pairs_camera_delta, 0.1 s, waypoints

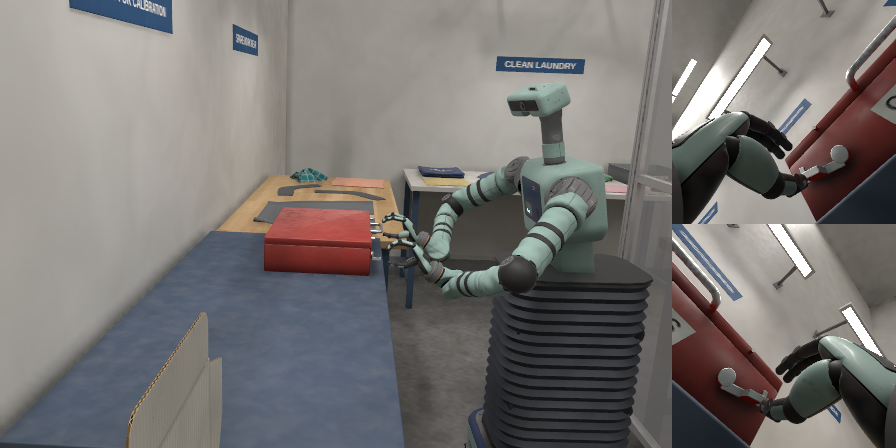R 169 12 2061, -99 5 13, -7 -97 -22, 33, tips 13 17 105, 18 62 105, 3 62 105. L 157 90 1731, -100 7 -1, 7 97 23, 31, tips 13 -18 105, 18 -61 105, 3 -61 105. Base. Camera 528, 4 -97 -23

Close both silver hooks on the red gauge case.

R: position x=-6 y=+0 z=-1 grip=+1 thumb thumb_x=+0 thumb_y=-1 thumb_z=+0 | L: position x=-6 y=-1 z=+0 rotation rx=-0.2 ry=+0.0 rz=-0.6 grip=-1 thumb thumb_x=+0 thumb_y=-1 thumb_z=+0 index index_x=+0 index_y=+1 index_z=+0 middle middle_x=+0 middle_y=+0 middle_z=+0 | base forward=+1 left=+0 turn_left=+0.0
